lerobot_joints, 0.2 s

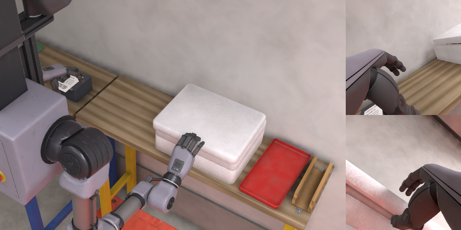R joints -12 -1 91 -5 35 3, 510 -256 153, 97 3 -23, 23 3 97, 50, tips 15 14 124, 23 79 126, 5 80 125, -14 79 121, -35 80 109. L joints -7 20 130 35 -58 3, 479 241 193, 34 -33 -88, -88 21 -42, 82, tips 15 2 124, 25 -95 126, 5 -95 125, -11 -40 66, -27 -38 59. Torso joints 519. Base. Camera -519 -776 1376, 63 36 -69, 53 -85 3
{"right_j1.pos": -11.9, "right_j2.pos": -0.9, "right_j3.pos": 91.3, "right_j4.pos": -5.1, "right_j5.pos": 34.7, "right_j6.pos": 3.3, "right_grip.pos": 53, "right_thumb_x.pos": 14.6, "right_thumb_y.pos": 13.9, "right_thumb_z.pos": 124.3, "right_index_x.pos": 23.4, "right_index_y.pos": 79.3, "right_index_z.pos": 125.6, "right_middle_x.pos": 5.0, "right_middle_y.pos": 79.5, "right_middle_z.pos": 125.2, "right_ring_x.pos": -13.7, "right_ring_y.pos": 79.5, "right_ring_z.pos": 121.4, "right_little_x.pos": -35.0, "right_little_y.pos": 80.0, "right_little_z.pos": 109.0, "left_j1.pos": -7.4, "left_j2.pos": 20.5, "left_j3.pos": 130.1, "left_j4.pos": 34.7, "left_j5.pos": -57.7, "left_j6.pos": 3.2, "left_grip.pos": 85, "left_thumb_x.pos": 14.9, "left_thumb_y.pos": 1.8, "left_thumb_z.pos": 124.3, "left_index_x.pos": 24.9, "left_index_y.pos": -95.0, "left_index_z.pos": 125.6, "left_middle_x.pos": 5.0, "left_middle_y.pos": -95.3, "left_middle_z.pos": 124.9, "left_ring_x.pos": -11.3, "left_ring_y.pos": -39.9, "left_ring_z.pos": 66.2, "left_little_x.pos": -27.1, "left_little_y.pos": -38.0, "left_little_z.pos": 59.2, "t1.pos": 518.6, "forward.pos": 0.0, "left.pos": 0.0, "turn_left.pos": 0.0}

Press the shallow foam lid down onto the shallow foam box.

{"right_j1.pos": -13.2, "right_j2.pos": -2.1, "right_j3.pos": 98.3, "right_j4.pos": -4.3, "right_j5.pos": 25.0, "right_j6.pos": 2.2, "right_grip.pos": 53, "right_thumb_x.pos": 14.7, "right_thumb_y.pos": 14.0, "right_thumb_z.pos": 124.3, "right_index_x.pos": 23.5, "right_index_y.pos": 79.1, "right_index_z.pos": 125.5, "right_middle_x.pos": 5.0, "right_middle_y.pos": 79.6, "right_middle_z.pos": 125.2, "right_ring_x.pos": -13.8, "right_ring_y.pos": 79.7, "right_ring_z.pos": 121.4, "right_little_x.pos": -35.0, "right_little_y.pos": 80.1, "right_little_z.pos": 109.0, "left_j1.pos": -7.4, "left_j2.pos": 20.5, "left_j3.pos": 130.1, "left_j4.pos": 34.7, "left_j5.pos": -57.7, "left_j6.pos": 3.2, "left_grip.pos": 85, "left_thumb_x.pos": 15.0, "left_thumb_y.pos": 1.5, "left_thumb_z.pos": 124.4, "left_index_x.pos": 24.8, "left_index_y.pos": -94.9, "left_index_z.pos": 125.5, "left_middle_x.pos": 5.0, "left_middle_y.pos": -95.4, "left_middle_z.pos": 124.8, "left_ring_x.pos": -11.3, "left_ring_y.pos": -39.9, "left_ring_z.pos": 65.8, "left_little_x.pos": -27.1, "left_little_y.pos": -38.0, "left_little_z.pos": 59.3, "t1.pos": 518.7, "forward.pos": 0.0, "left.pos": 0.1, "turn_left.pos": 0.0}
